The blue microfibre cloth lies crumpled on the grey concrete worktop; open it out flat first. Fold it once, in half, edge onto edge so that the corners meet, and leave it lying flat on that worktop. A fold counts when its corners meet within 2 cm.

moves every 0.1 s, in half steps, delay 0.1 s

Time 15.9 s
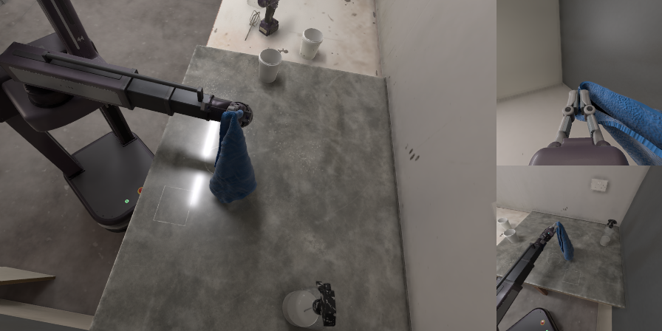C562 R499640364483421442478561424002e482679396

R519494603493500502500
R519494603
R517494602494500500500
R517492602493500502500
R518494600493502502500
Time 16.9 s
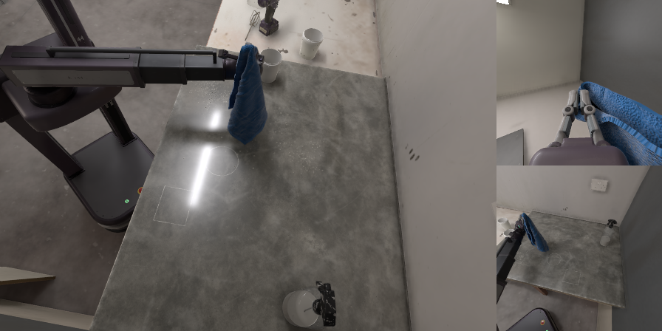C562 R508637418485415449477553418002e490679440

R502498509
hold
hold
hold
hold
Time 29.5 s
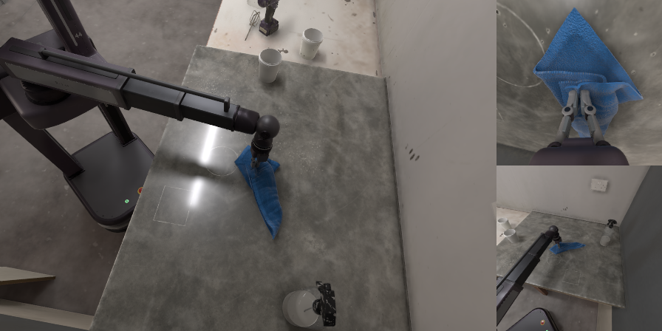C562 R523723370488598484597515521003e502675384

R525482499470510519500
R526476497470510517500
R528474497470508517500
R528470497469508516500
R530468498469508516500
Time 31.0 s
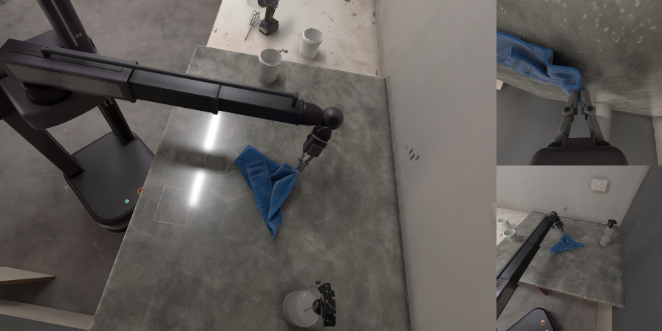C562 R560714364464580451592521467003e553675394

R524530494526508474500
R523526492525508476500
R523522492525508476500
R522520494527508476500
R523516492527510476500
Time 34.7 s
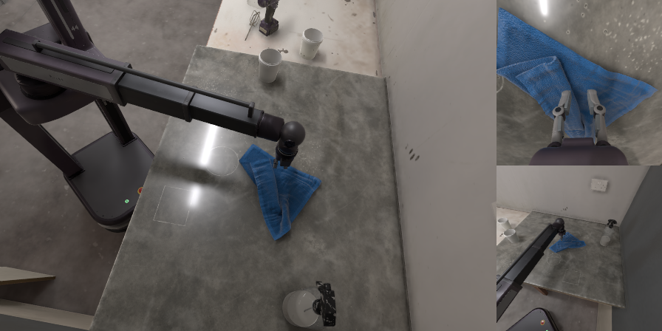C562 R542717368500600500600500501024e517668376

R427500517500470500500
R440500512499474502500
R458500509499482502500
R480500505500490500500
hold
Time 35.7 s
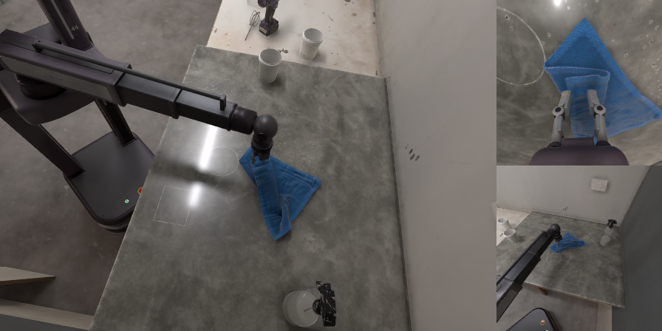C562 R524717372500600500596500528024e500668380

R500538500e500538500
R500538500e500538500
R500526500e500526500
hold
hold
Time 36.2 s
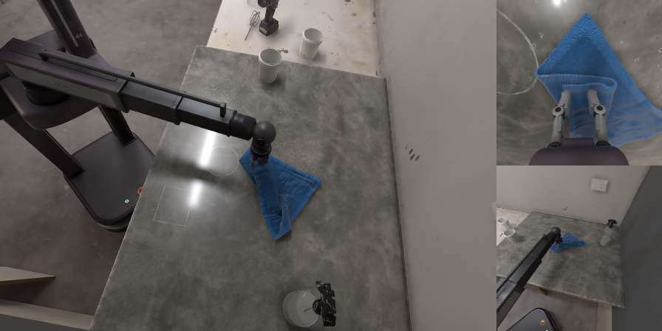C562 R524725372500600500596500528024e500676380

hold
hold
R500500500500500500490
hold
hold
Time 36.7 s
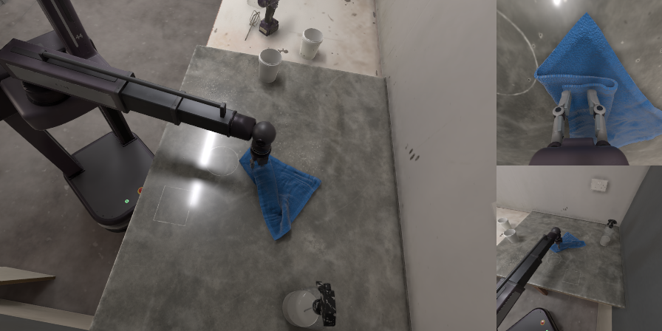C562 R524725372500600500596500528022e500676380

hold
R500500500500500500493
hold
hold
hold
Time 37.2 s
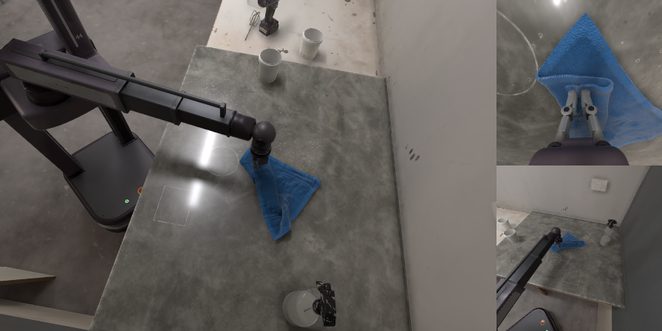C562 R524725372500600500596500528005e500676380

R500500500500500500495
hold
hold
hold
hold
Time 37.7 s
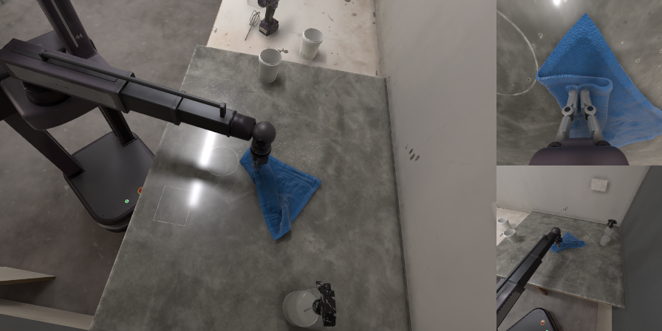C562 R524725372500600500596500528003e500676380

hold
R495500495505498495500
R490498491510496488500
R483496485516494482500
R481494480521492477500
R481490480522490475500
R481486480522490473500
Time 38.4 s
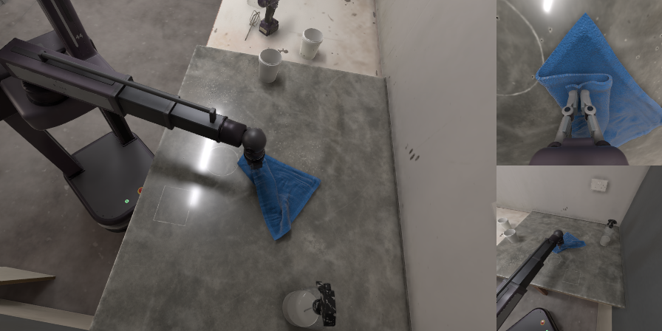C562 R521724369512599511594485531003e491676373

R479482480522492473500
R477478479522492473500
R475476477520490472500
R473474472516488471500
R459478462509482475500
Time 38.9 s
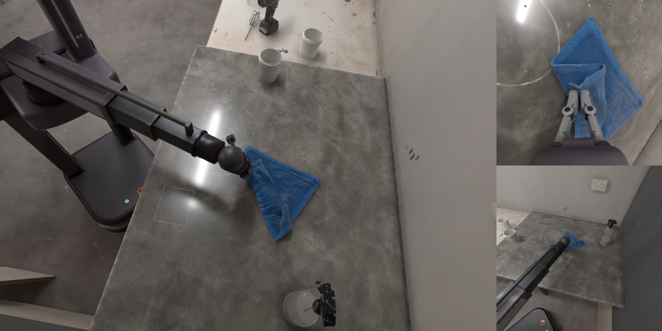C562 R515719363534588532583456533003e476676359

R447484452502478478500
R442490446495476482500
R441498444487474486500
R441506444481474493500
R444514447480476498500
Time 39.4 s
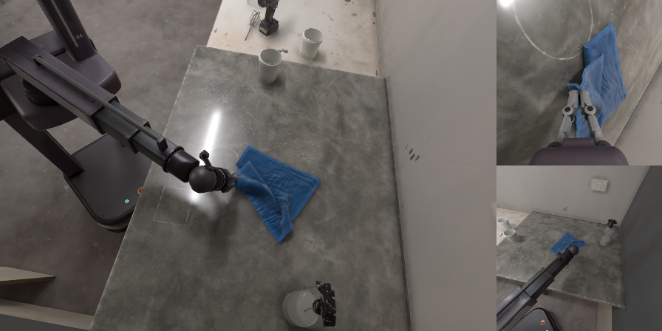C562 R501716350543581540565441548003e459676345

R458520457477482508500
R471524471472486517500
R479526480471488521500
R482524483473490524500
R483520485473490524500
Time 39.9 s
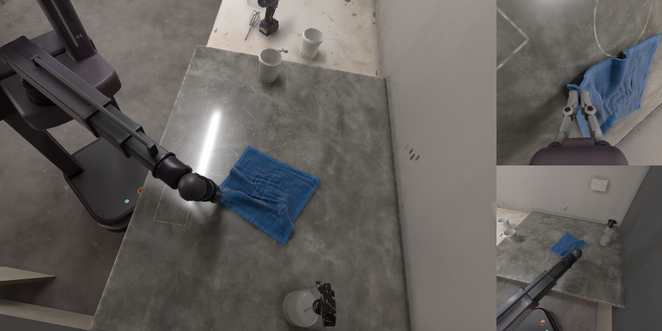C562 R490721340529591528559460570003e456676342

R485514486473490524500
R485512486475492524500
R485508486477492525500
R487504488480492519500
R491502489486494513500
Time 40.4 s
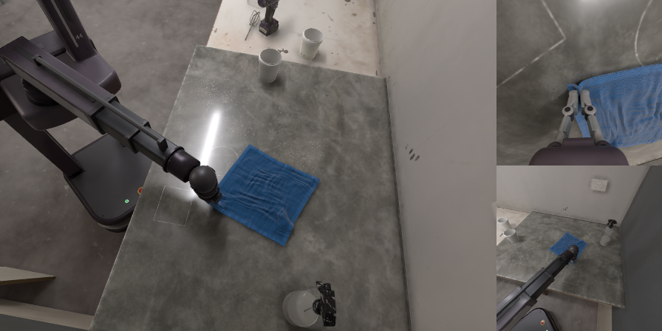C562 R486725336507600507558491581003e462676347

R495500495492498508500
R500500500497500503521
hold
hold
hold
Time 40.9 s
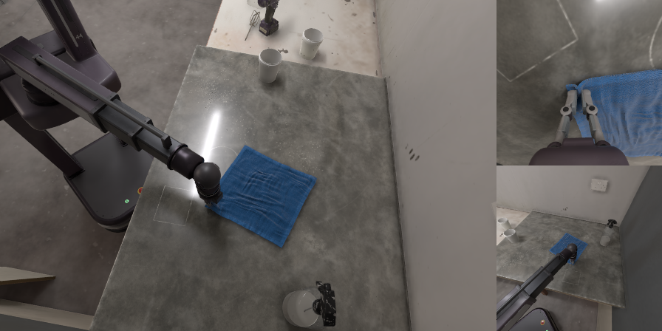C562 R484725335500600500556500583010e463676349

hold
hold
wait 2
R500496500
R500482500e500484500
R500468500e500468500
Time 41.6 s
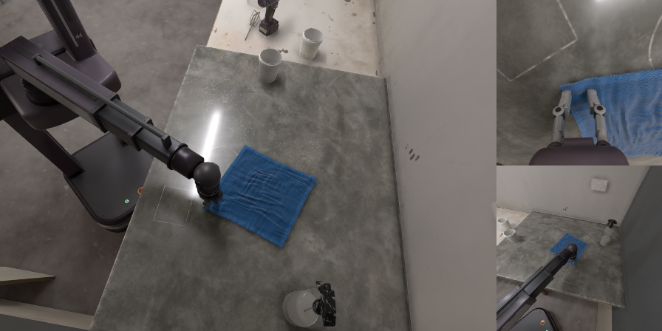C562 R485724335500600500556500583024e463676349

R500460500e500460500
R500466500e500466500
R500482500e500482500
hold
hold
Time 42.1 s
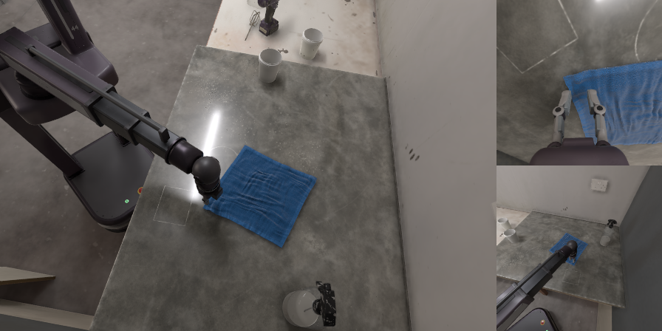C562 R485717335500600500556500583024e463668349

R498500479500486500500
R497500460500474500500
R497500468500480500500
hold
hold
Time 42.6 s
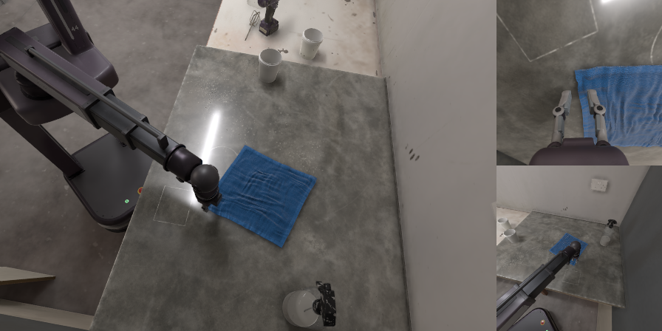C562 R484717329500600500545500589024e463668344

hold
R500500508
R498500516500502500500
R496500513
R499500504
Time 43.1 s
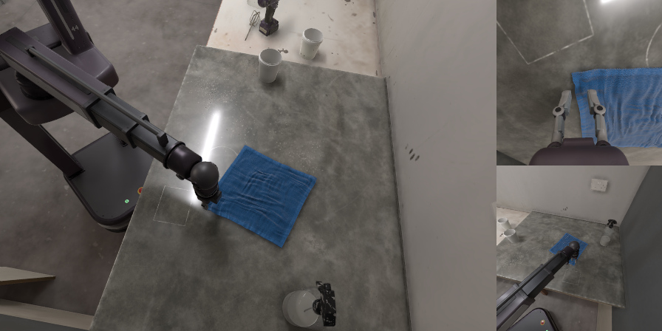C562 R484717331500600500546500589024e463668345

hold
hold
hold
R500510500e501510498
R500526500e501526498
R500542500e501538498
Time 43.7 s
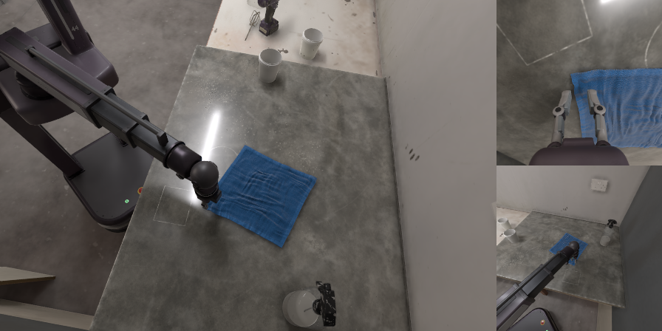C562 R484718331500600500546500589024e463669346

R500546500e501544498
R500540500e501540498
R500524500e501526498
R500508500
hold
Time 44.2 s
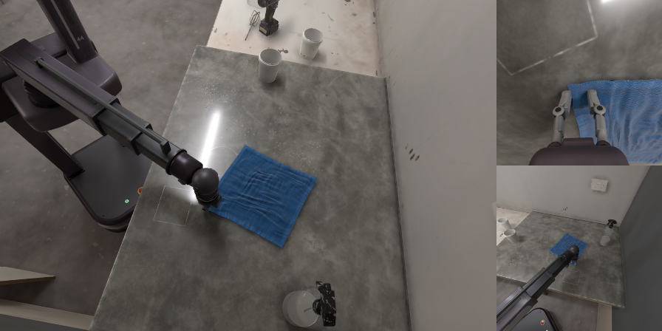C562 R484728331500600500546500589024e463679346

hold
hold
R500500500500500500490
hold
hold
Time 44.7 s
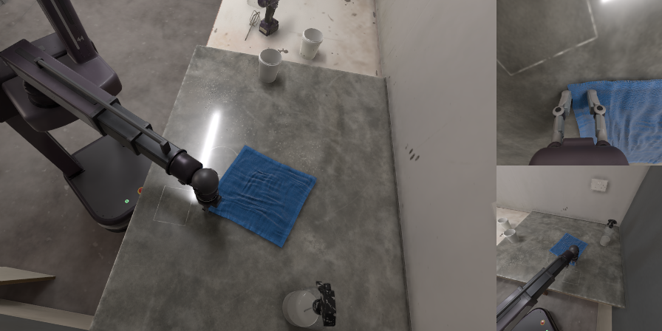C562 R484727331500600500546500589023e463679346

hold
R501502498499500502493
hold
hold
R501500498500500500500
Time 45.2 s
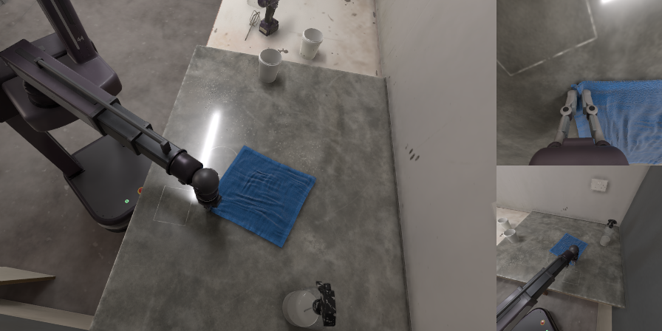C562 R483727332500600500546500589007e463679346

hold
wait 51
R502500501493500502500
R503500503486500506500
R504498507476500512500
R507494510471500515500
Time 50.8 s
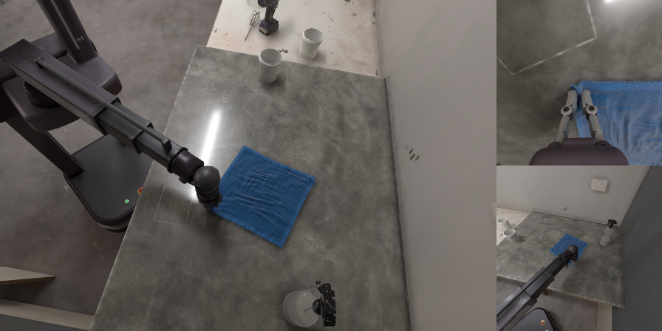C562 R484727332498600497546503589006e464679348

R508488515469500516495
R510484517466500518500
R511480520466500518500
R512476524467500516500
R515472527469500516500
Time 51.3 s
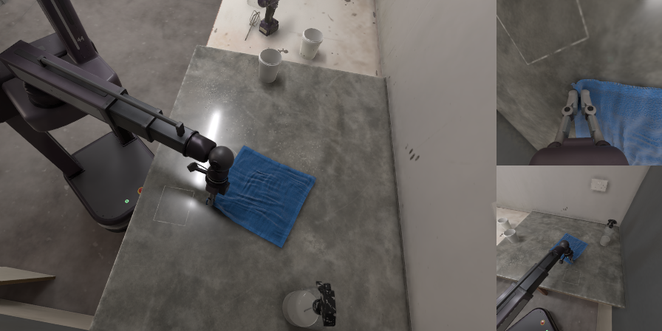C562 R486724336483593467543537582004e472679364

R516468531469500516500
R520464539469500516500
R524460548468500518500
R533462561470500517500
R538466571473500513500
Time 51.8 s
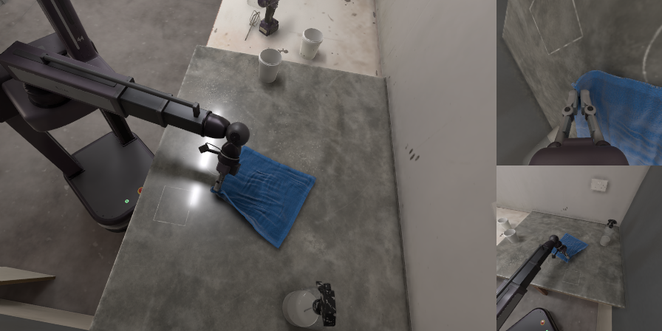C562 R491715346470575441535566567003e482679382

R541474576481500509500
R542484578490500507500
R544498581499500502500
R543510583507500498500
R544522581515500492500
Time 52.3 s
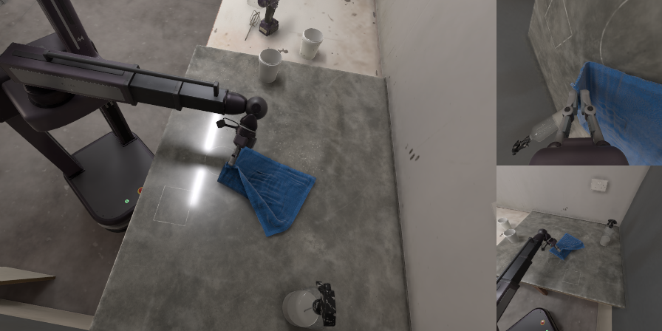C562 R502710367465564432529577557003e495679404

R541528576520500489500
R533526561519500491500
R524520546517500492500
R512512522
hold
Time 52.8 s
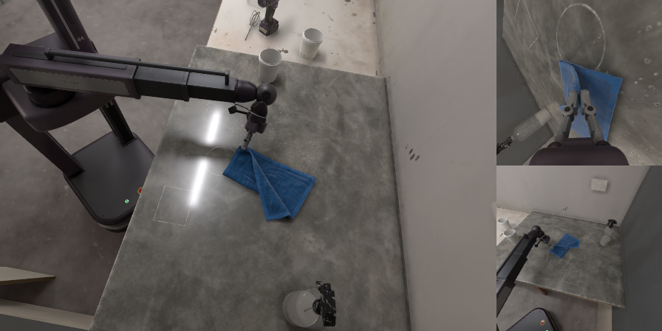C562 R512716385470575442535566567003e502679416

R500502500
hold
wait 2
R500502500
R500512500e498512499
R500526500e498526499
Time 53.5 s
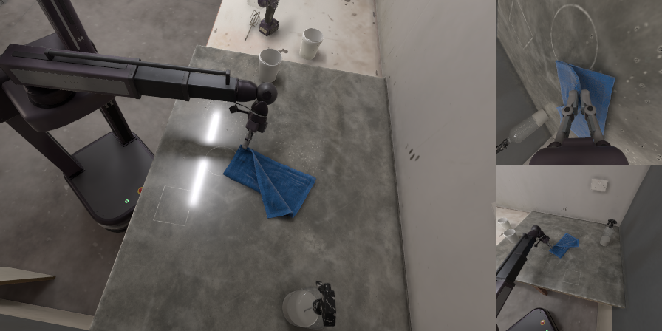C562 R513716386470576443535565568003e502679416

R500536500e498536499
R500536500e498534499
R500524500e498522499
hold
hold
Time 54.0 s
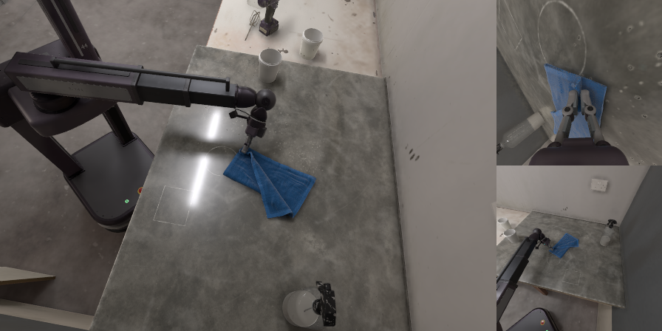C562 R513724386470576443535565568003e502686416

hold
hold
R501500498500500500517
hold
R500500500
hold
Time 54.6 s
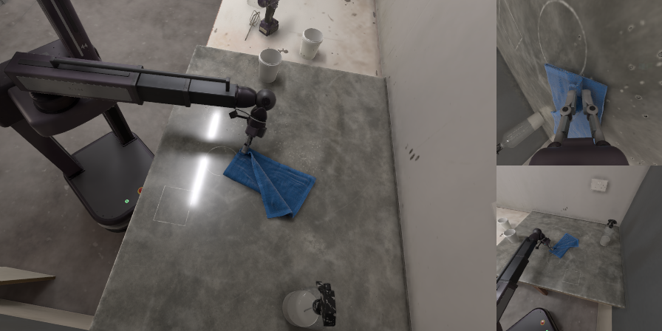C562 R513724386470576443535565568012e502686416

hold
hold
R501500502
R506500510
R511500522
R516500531
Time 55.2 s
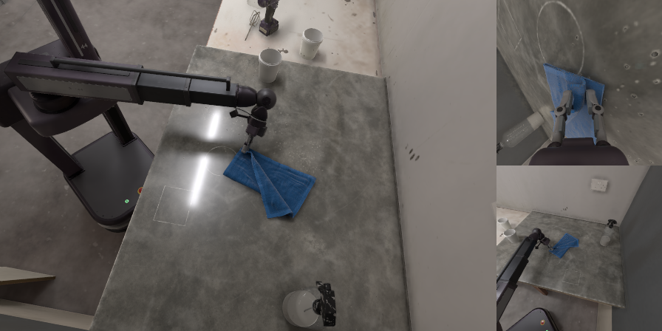C562 R513724388470576443535564568020e502686417

R518500534
R511500522
hold
R500500500
hold
hold
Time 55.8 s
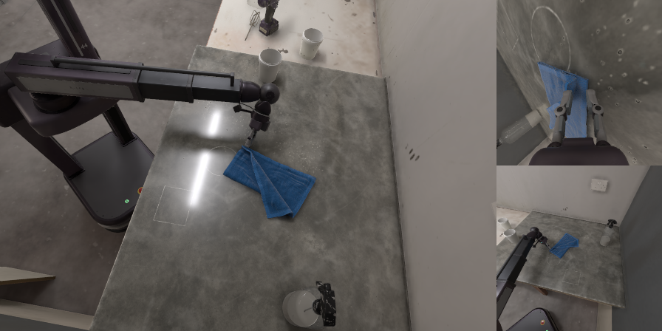C562 R516724393470576443535565568020e505686423

R500490500e498490499
R500474500e498474499
R500458500e499462502
R500446500e501456502
R500444500e501456504
R500446500e499456502
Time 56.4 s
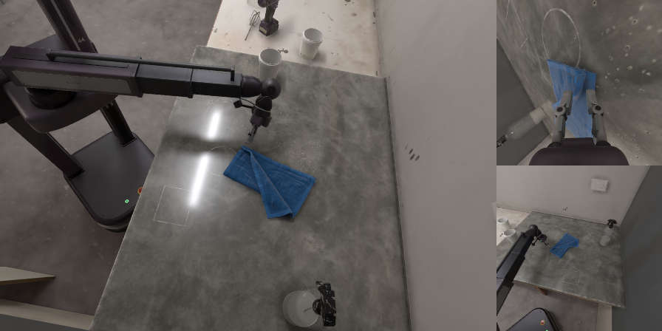C562 R516716393470576442535565567020e505679423

R500450500e500456500
R500460500e497456497
R500476500e497472495
hold
hold
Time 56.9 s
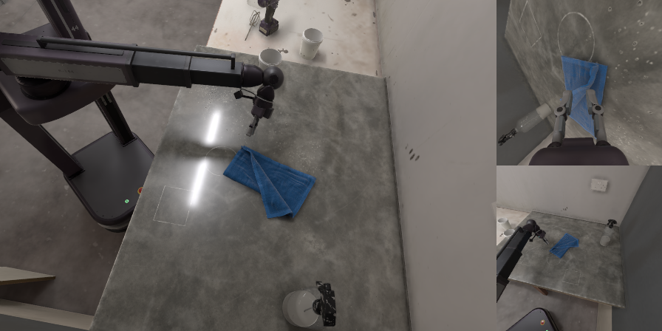C562 R516705393470576443535564568020e505668423

hold
hold
R504504485504504495500
R509510467505508489500
R514514450507516481500
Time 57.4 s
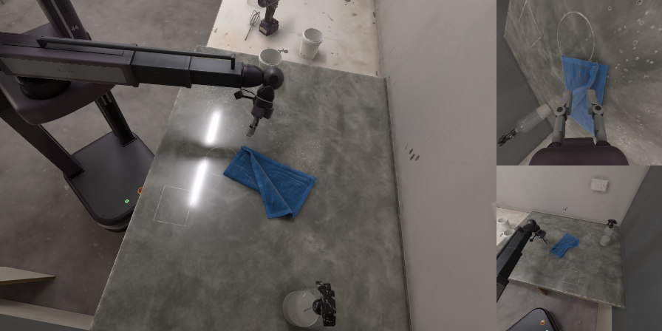C562 R517706392471577444537563568020e505668421

R518518436510520478500
R521520431513522477500
R521518431512524479503
R519516431512524479500
R519514431512524479500
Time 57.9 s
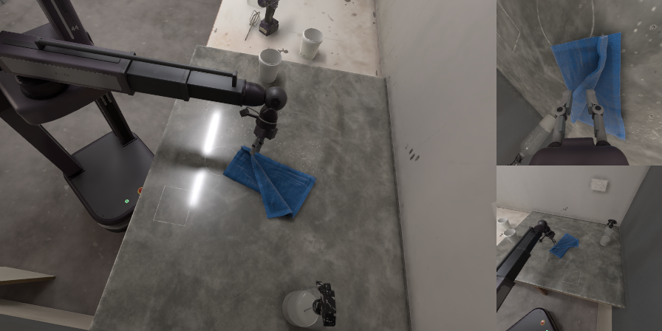C562 R521710377477586455557550565020e507668402

R519514433512524480500
R519514433514524481500
R521512431514526481500
R521510431513526483500
R519508431515526483500
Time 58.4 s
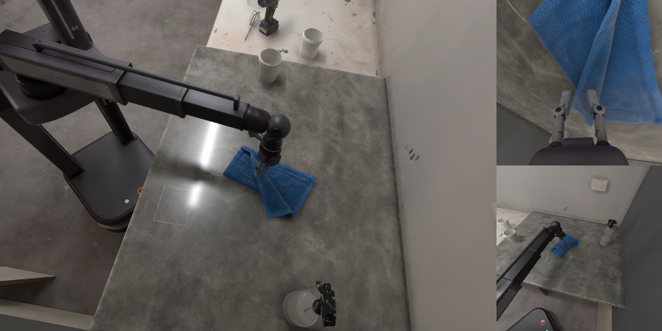C562 R527714357486595472581528552023e509668378

R519508431515526483500
R519506431516526486500
R521506433516526488503
R521504431516528488500
R519502433516528488500
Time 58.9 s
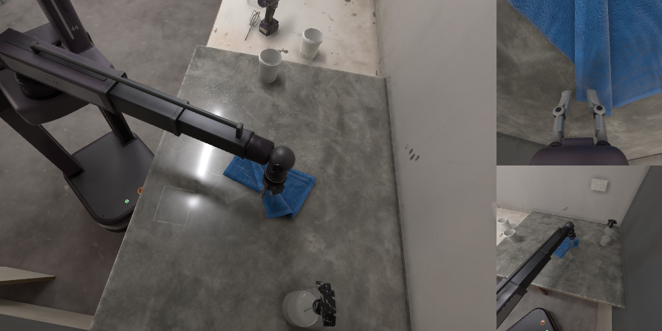C562 R532716338494599489594509533025e512668354

R515500446513522491500
R511500461510514494500
R505500481505508497500
hold
hold
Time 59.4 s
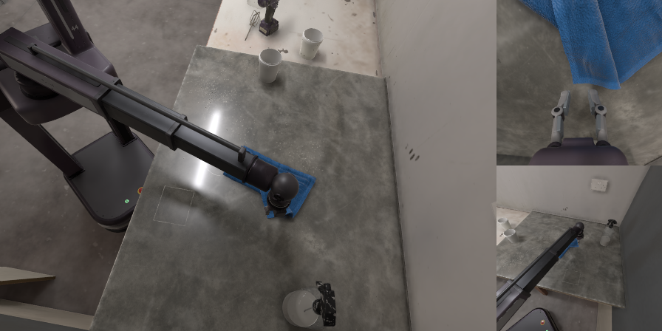C562 R536717325500600500599500516026e513668338

hold
R500510500e500512500
R500528500e500528500
R500542500e500540500
R500546500e500544500
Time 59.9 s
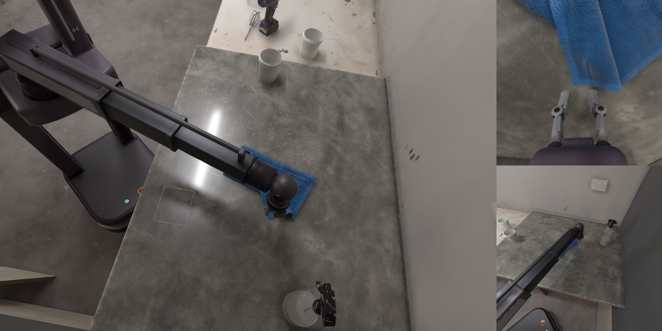C562 R536719325500600500599500516026e513670338

R500540500e500540500
R500526500e500526500
hold
hold
R500500500500500500497
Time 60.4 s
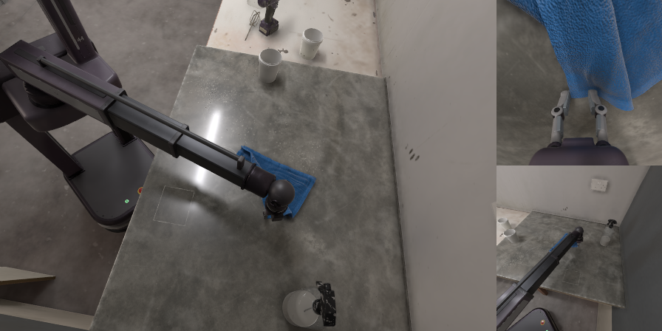C562 R536728325500600499599500516027e513679338

R500500500500500500496
R500500500500500500490
R500502500500500500505
R500502500500500500507
hold
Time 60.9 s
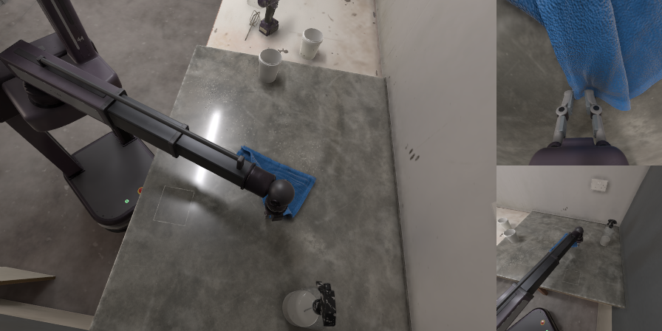C562 R536728325501600499599499516017e513679338

hold
hold
R501500498501500502490
hold
hold
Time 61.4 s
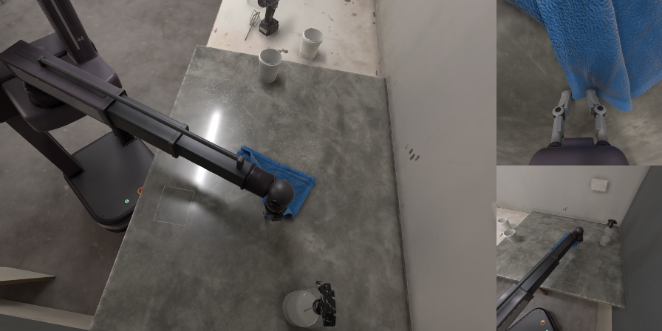C562 R536728325501600500599499516024e513679338

hold
R500500500500500500492
hold
hold
hold
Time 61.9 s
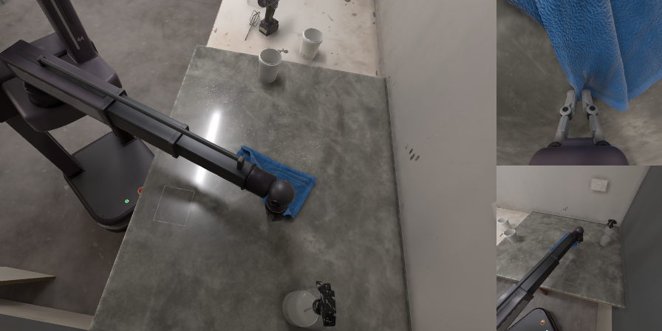C562 R536728325501600500599499516008e513679337

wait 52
R500502500493500504500
R501500502485500508500
R505498505475500514500
R508494508470500517500
R511488513468500518495
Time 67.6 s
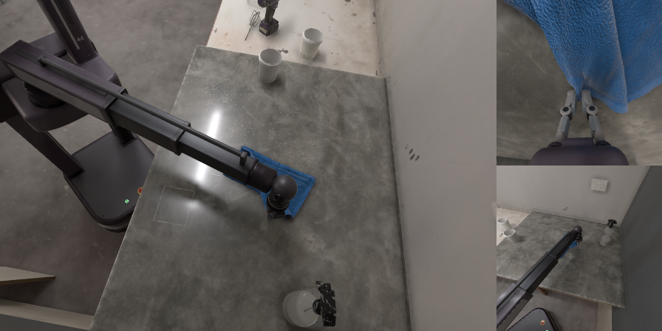C562 R536727326495599490599506515007e516679342

R515484514468500518500
R517480515466500518500
R517474519466500518500
R520470524468498518500
R522468525470496519500
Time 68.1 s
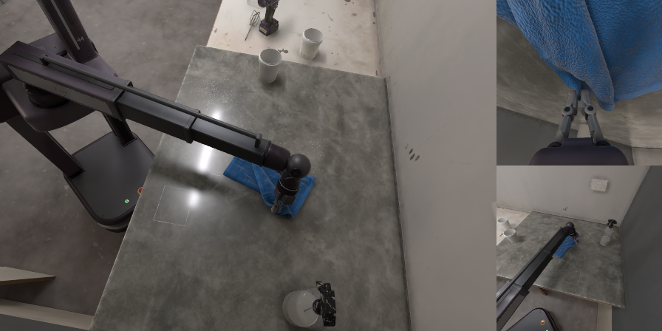C562 R540723330480590461596526510004e526679359

R526470526476490520500
R528472526481484524500
R527480524491478525500
R521488520501474525500
R518494516506472524500
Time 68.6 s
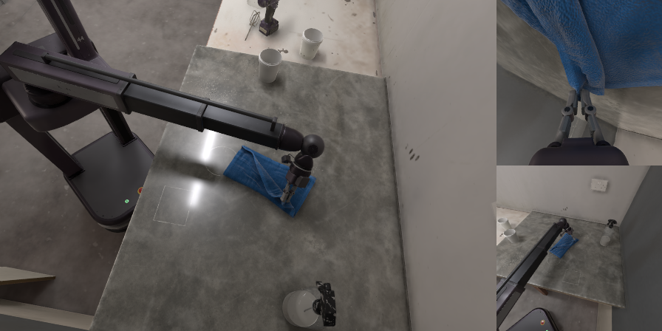C562 R546716336470576442589545512004e537679373

R518496516508474523500
R518496517508474523500
R518496517508472523500
R517496515508472523500
R518496516508474525500
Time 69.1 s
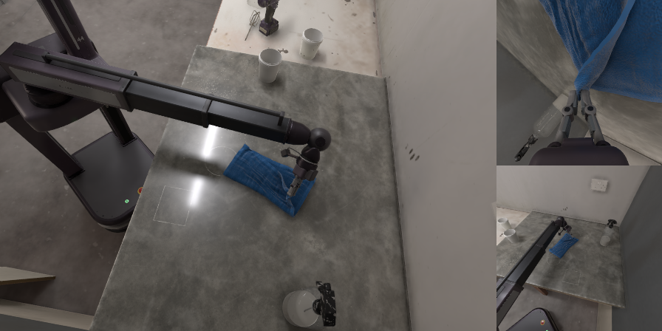C562 R552714342469572438568562538004e543679379

R520496518509474525500
R524498519510474524500
R536500529511476520500
R548504536512478518500
R560508544514484510500
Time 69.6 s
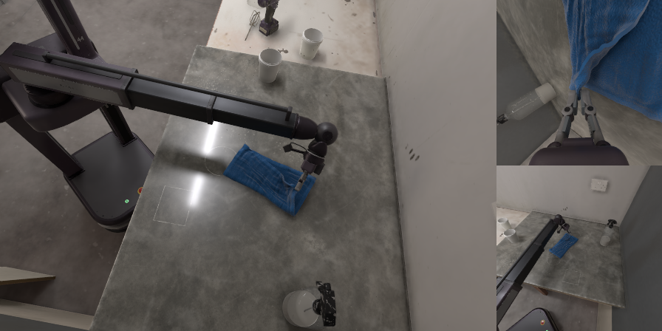C562 R559714347468571437542570558004e549679384

R566512545514492502500
R558512539511496499500
R540508528507498498500
R519504514
R507502504502500499500
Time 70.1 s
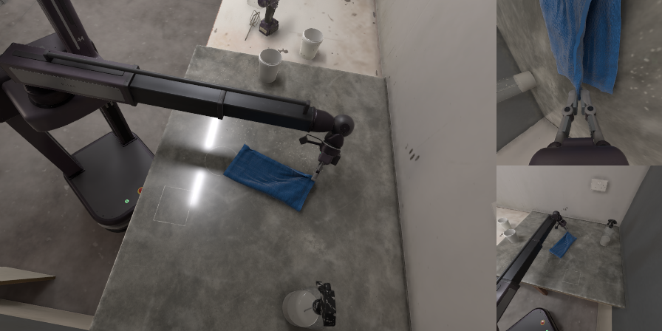C562 R574716358471576442534565568004e563679391

hold
hold
hold
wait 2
R500506500e500506500
R500520500e500520500
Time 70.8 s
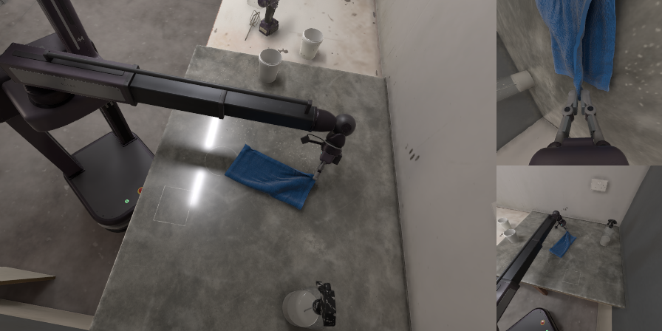C562 R574716358471576442535564568004e564679391

R500534500e500534500
R500536500e500538500
R500526500e500528500
R500512500e500512500
hold
